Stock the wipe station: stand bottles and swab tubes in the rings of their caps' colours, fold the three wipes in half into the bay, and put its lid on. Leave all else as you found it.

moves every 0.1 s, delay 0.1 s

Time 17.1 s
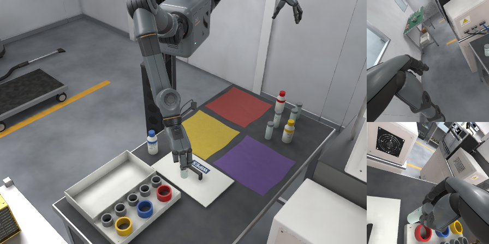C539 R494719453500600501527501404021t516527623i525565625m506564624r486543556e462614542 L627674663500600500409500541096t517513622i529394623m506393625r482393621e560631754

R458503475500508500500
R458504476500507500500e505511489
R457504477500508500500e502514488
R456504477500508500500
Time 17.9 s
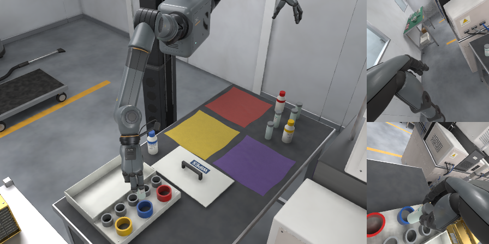C539 R455722431499600502503502400021t516527623i525565625m506564624r486543556e466629531 L627674664500600500409500541096t517513622i529394623m506393625r482393621e560631754

R458504478499508500500
R464502481500506500500
R469499484499505500500e461539502
R472498487499505501500e470540502
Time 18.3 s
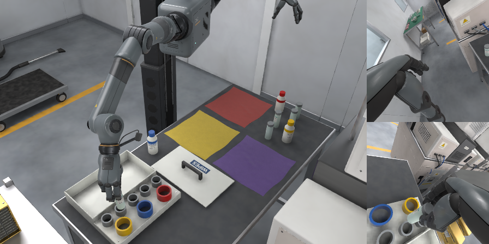C539 R441723424499600502495502400021t516527623i525565625m506564624r486543556e457640529 L627674663500600500409500541096t517513622i529394623m506393625r482393621e560631754

R479501490500504500500
R486503493500503500500t501511498m500495498
hold
hold
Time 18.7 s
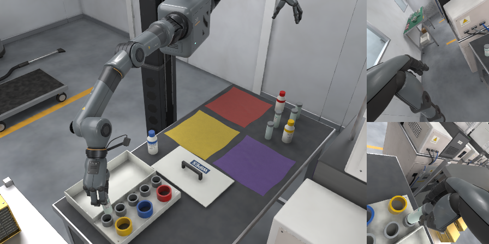C539 R433724420500600501489501401021t516527623i525565625m506564624r486543556e449656529 L627674663500600500409500541096t517513622i529394623m506393625r482393621e560631754

hold
hold
hold
R499503499
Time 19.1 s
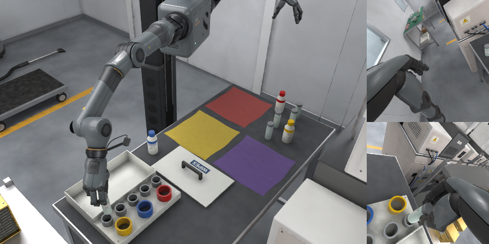C539 R433723420500600501489501401021t516527623i525565625m506564624r486543556e449656529 L627674664500600500409500541096t517513622i529394623m506393625r482393621e560631754

R499505499500500501500
R499507500499500501500
R499508500498500501500
R499509500
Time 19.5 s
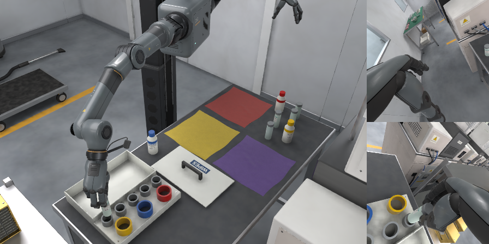C539 R432726420498600500490500401021t516527623i525565625m506564624r486543556e448657529 L627674663500600500409500541096t517513622i529394623m506393625r482393621e560631754

R499509500499500501500
R499508500499500501500
R499506500499500501500
R499503500
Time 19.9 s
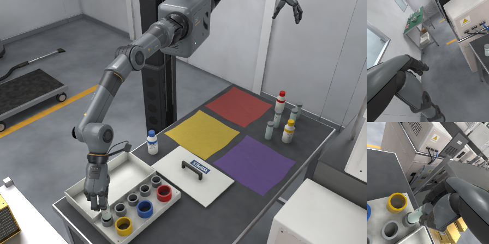C539 R432730420497600499490499401021t516527623i525565625m506564624r486543556e448659529 L627674663500600500409500541096t517513622i529394623m506393625r482393621e560631754

hold
hold
hold
R501501500
R501503500
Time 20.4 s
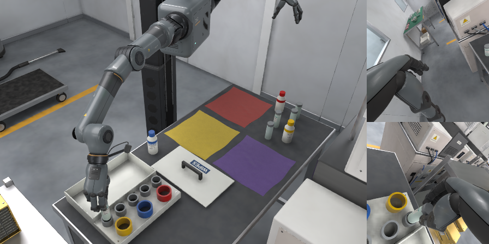C539 R432730420497600498490498401021t516527623i525565625m506564624r486543556e448659529 L627674663500600500409500541096t517513622i529394623m506393625r482393621e560631754

R500505500
R500505500
R500506500
R500506500
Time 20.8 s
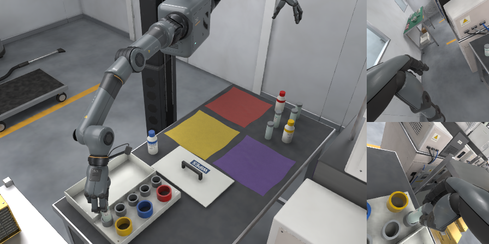C539 R432732420497600498490498401021t516527623i525565625m506564624r486543556e448662529 L627674663500600500409500541096t517513622i529394623m506393625r482393621e560631754

R500505501
R500505500
R500505500
R500506500
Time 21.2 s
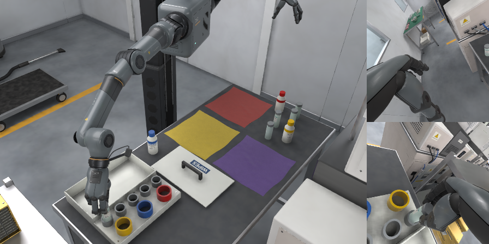C539 R432735420497600498490498401021t516527623i525565625m506564624r486543556e449664529 L627674664500600500409500541096t517513622i529394623m506393625r482393621e560631754

R500505500
R500506501
R500505500
R500505500
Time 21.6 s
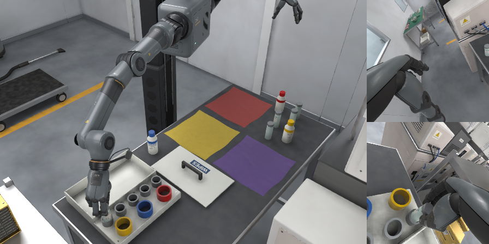C539 R432737420497600498490498401021t516527623i525564625m506564624r486543556e449666529 L627674664500600500409500541096t517513622i529394623m506393625r482393621e560631754

R500500501
hold
hold
hold
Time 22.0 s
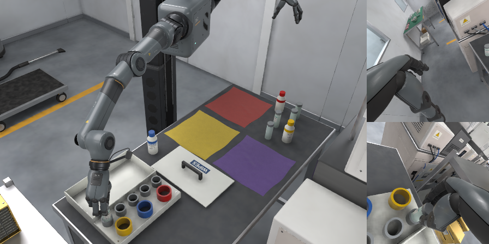C539 R432737420497600498490498401021t516527623i525564625m506564624r486543556e449666529 L627674663500600500409500541096t517513622i529394623m506393625r482393621e560631754

R500499500t503511497
hold
Rt502507498i500496499m500497499
Rt499502500i500499500m500499500
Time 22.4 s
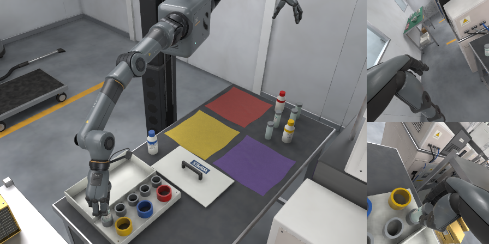C539 R432737420497600498490498401021t517527623i525565625m506564624r486543556e449666529 L627674663500600500409500541096t517513622i529394623m506393625r482393621e560631754

Rt499499500i500501500m500501500
Rt499499500i500501500m500502500
Rt500499500i500502500m500502500
R500500500t500498500i500503500m500503500
